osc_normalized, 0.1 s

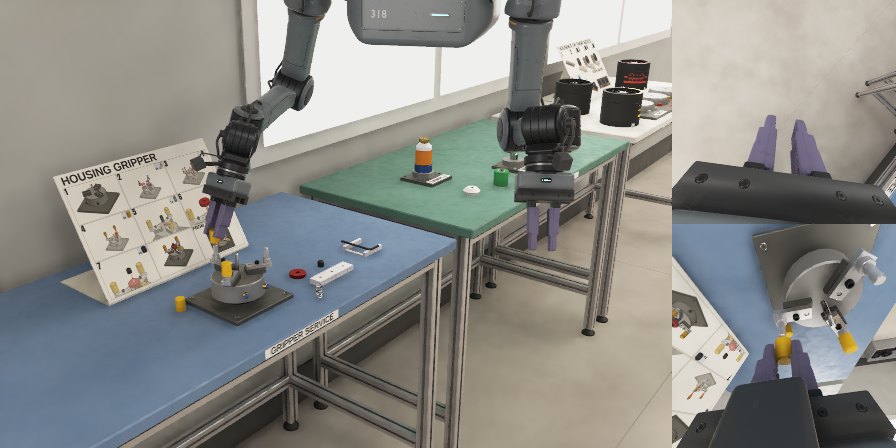R 355 -359 146, 41 -15 -90, 34 94 -1, 20. L 427 331 238, 42 9 -90, 22 -98 0, 22. Base. Camera 1638 402 727, -87 -33 -36, -35 94 -1

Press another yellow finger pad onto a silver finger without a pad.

[0.000, 0.000, -0.017, 0.000, 0.000, 0.000, 1.00, 0.000, 0.000, 0.000, 0.000, 0.000, 0.000, 0.54, 0.000, 0.000, 0.000]
